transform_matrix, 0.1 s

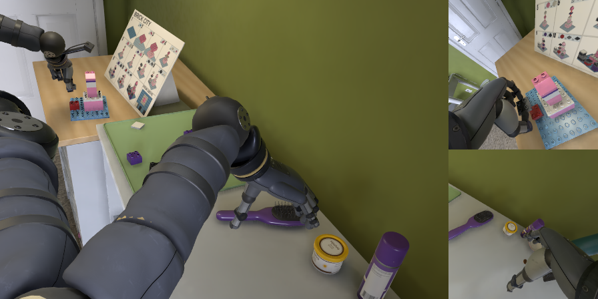R 370 -449 1051, 0 0 -100, 88 -48 0, 96, tips 15 -12 123, 21 106 124, 4 106 125, -13 107 122, -28 104 102. L 477 502 881, 7 -4 -100, -43 -90 0, 16, tips 16 -24 107, 17 -66 108, 6 -45 63, -10 -43 56, -22 -42 51. Base. Camera -37 -701 1492, 62 56 -56, 71 -70 9
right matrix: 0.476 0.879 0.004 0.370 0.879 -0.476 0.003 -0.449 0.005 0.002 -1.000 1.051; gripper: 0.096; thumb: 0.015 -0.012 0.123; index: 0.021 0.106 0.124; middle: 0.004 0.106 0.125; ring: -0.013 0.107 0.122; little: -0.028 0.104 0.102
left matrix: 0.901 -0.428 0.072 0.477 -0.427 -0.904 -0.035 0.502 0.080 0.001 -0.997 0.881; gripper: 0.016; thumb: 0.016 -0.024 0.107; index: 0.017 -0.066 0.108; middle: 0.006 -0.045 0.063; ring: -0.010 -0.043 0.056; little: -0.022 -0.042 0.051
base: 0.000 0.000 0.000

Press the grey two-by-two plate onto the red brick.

right matrix: 0.476 0.879 0.003 0.370 0.879 -0.476 0.004 -0.450 0.005 0.001 -1.000 1.051
left matrix: 0.901 -0.427 0.076 0.478 -0.426 -0.904 -0.033 0.501 0.082 -0.003 -0.997 0.845; gripper: 0.001; thumb: 0.016 -0.027 0.105; index: 0.019 -0.059 0.105; little: -0.021 -0.041 0.051
